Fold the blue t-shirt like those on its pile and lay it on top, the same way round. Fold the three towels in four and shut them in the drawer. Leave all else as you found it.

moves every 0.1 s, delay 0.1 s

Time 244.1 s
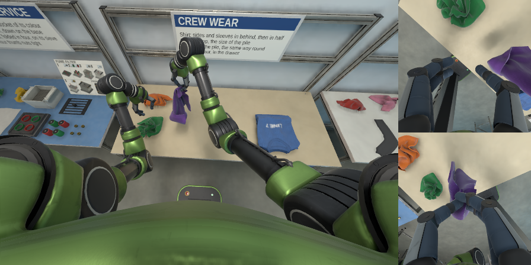C563 R478632385500600500591500458000t500490641i512492642m488505646e526620310 L427653364500600500580500560040t500529646i512472646m488471646e435646286 E503563

R502500498
R502503498e500503501 L501503498e500504500
R502509498e500508501 L501509498e500510500
R501516499e500516502 L501516498e500517501
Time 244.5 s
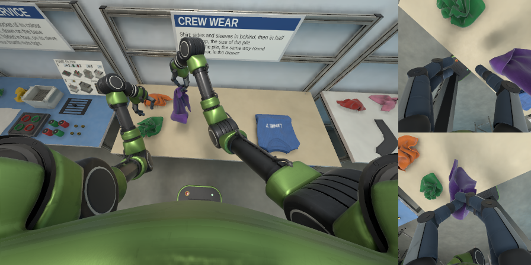C563 R478632385500600500591500458000t500490641i512492642m488505646e526620310 L427653364500600500580500560040t500529646i512472646m488471646e435646286 E503563

R501523499e500522501 L501523499e500523501
R501529499e500526500 L501529499e501527499
R501530499e501527500 L501531499e501528499
R501530498e501528500 L501530499e501528498
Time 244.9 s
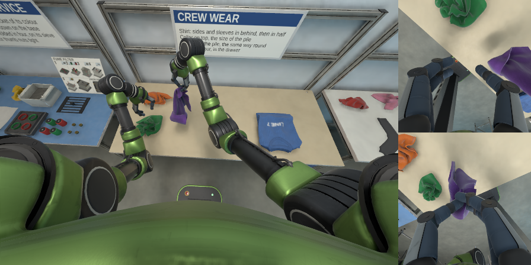C563 R478632385500600500591500458000t500490641i512492642m488505646e526620310 L427654364500600500580500560040t500529646i512472646m488471646e435647285 E503563

R501528498e500527500 L501528498e500527499
R501526498e500526501 L501525498e500526501
R501525498e500525501 L501525499e500526501
R501524499e500525502 L501524499e500526502
